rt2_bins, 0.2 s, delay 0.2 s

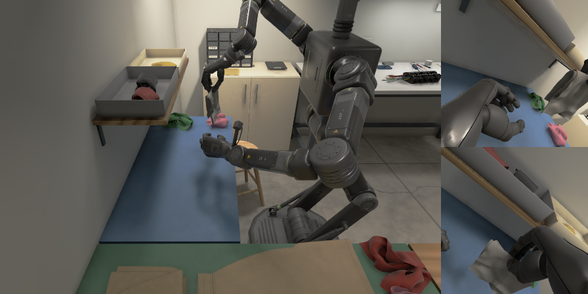R 457 -25 1124, 11 0 -99, 99 -1 11, 2, tips 16 41 122, 21 58 125, 4 59 126, -13 53 121, -27 54 109. L 450 115 986, -4 -96 -28, -100 5 -2, 22, tips 15 -28 125, 21 -65 125, 4 -66 126, -13 -66 122, -28 -68 109. Base. Camera 430 1033 1538, -1 -84 -55, -100 1 0

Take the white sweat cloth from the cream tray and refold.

0 128 128 128 128 128 128 255 128 128 128 128 128 128 128 128 128 128 128 128 128 128 128 128 128 128 128 128 128 196 128 128 128 128 128 128 128 128 128 128 128 128 128 128 128 128 128 128
